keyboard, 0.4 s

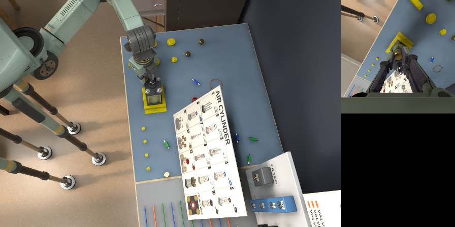R -72 938 467, 0 100 0, 71 0 71, 19. Base. Camera 1938, 2 95 33, 100 -2 0

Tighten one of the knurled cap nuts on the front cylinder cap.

> z15
